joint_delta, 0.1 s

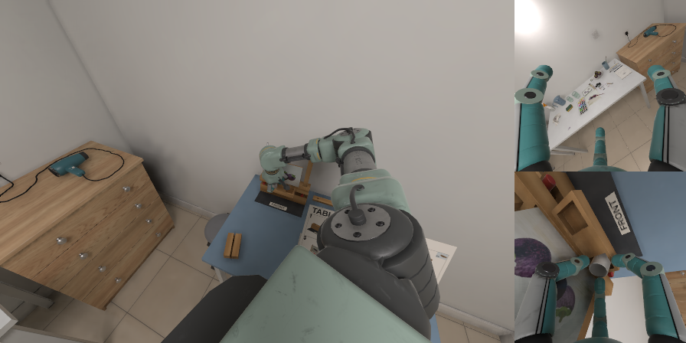R joints 54 70 -83 87 75 -75 3, 438 -584 136, 13 -35 -93, 68 71 -17, 39, tips 0 -27 147, 25 14 146, -24 13 147. L joints 157 25 67 117 -36 -145 6, 215 592 669, 95 9 -30, 8 -100 -4, 142, tips 0 82 147, 71 -41 147, -71 -41 147. Torso joints 493. Base. Head -48 43. Camera 80 -63 794, 49 -55 -68, -74 -67 0

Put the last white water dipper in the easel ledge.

R519522506554520452531501t500500500i500500500m500501500 B500500500 E500500
